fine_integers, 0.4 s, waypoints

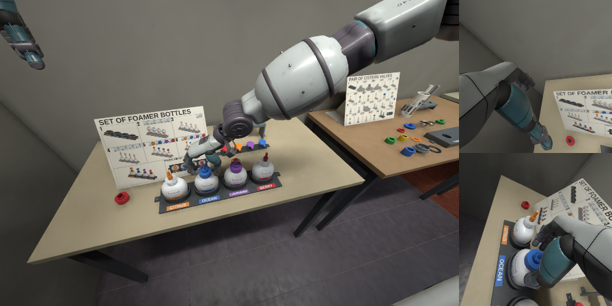R 604 -22 126, 0 -1 -100, 41 91 -1, 67, tips 22 14 153, 33 101 154, 9 101 155. L 699 300 502, -1 0 -100, -85 -52 1, 119, tips 21 14 152, 30 -130 154, 6 -130 154. Base. Head -14 44. Camera 215 -20 577, 70 -18 -69, -25 -97 0
60416,-2212,12593,6629,30700,-86,6659,2157,1424,15314,3348,10131,15447,915,10115,15450,69947,30009,50216,27323,-15358,-202,11900,2139,1356,15192,2992,-12961,15359,575,-13013,15447,0,0,0,-2512,7608

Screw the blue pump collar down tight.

60503,-2150,12498,2105,31326,24,5984,2169,1741,15317,3348,9813,15448,913,9811,15452,69966,29983,50159,27321,-15357,-210,11900,2136,1352,15193,2991,-12958,15360,575,-13009,15449,-5,20,2,-2507,7606
